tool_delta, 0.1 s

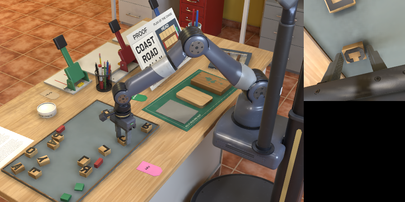R -118 1154 1391, -1 100 0, -69 -1 72, 50. Base. Camera 1189, 0 57 82, 100 0 0

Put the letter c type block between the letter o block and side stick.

R500500500500500500485 B500500500
